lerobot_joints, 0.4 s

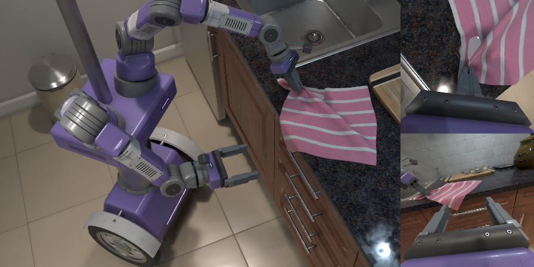R joints 18 33 2 119 115 57 10, 561 -133 955, 76 64 -9, 64 -76 0, 85. L joints -43 50 -68 92 47 41 141, 590 204 928, 43 -1 -90, -3 -100 0, 2. Torso joints 125. Camera 893 -851 2148, -33 51 -79, 90 42 -11
{"right_j1.pos": 17.8, "right_j2.pos": 32.5, "right_j3.pos": 1.8, "right_j4.pos": 119.0, "right_j5.pos": 114.9, "right_j6.pos": 56.6, "right_j7.pos": 10.4, "right_grip.pos": 90, "left_j1.pos": -43.2, "left_j2.pos": 49.6, "left_j3.pos": -68.1, "left_j4.pos": 91.8, "left_j5.pos": 47.0, "left_j6.pos": 40.9, "left_j7.pos": 140.8, "left_grip.pos": 3, "t1.pos": 124.9}

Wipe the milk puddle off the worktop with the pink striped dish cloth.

{"right_j1.pos": 17.8, "right_j2.pos": 32.6, "right_j3.pos": 1.8, "right_j4.pos": 119.0, "right_j5.pos": 114.9, "right_j6.pos": 56.6, "right_j7.pos": 10.3, "right_grip.pos": 90, "left_j1.pos": -43.8, "left_j2.pos": 44.4, "left_j3.pos": -69.7, "left_j4.pos": 98.6, "left_j5.pos": 46.7, "left_j6.pos": 38.6, "left_j7.pos": 134.7, "left_grip.pos": 5, "t1.pos": 124.9}
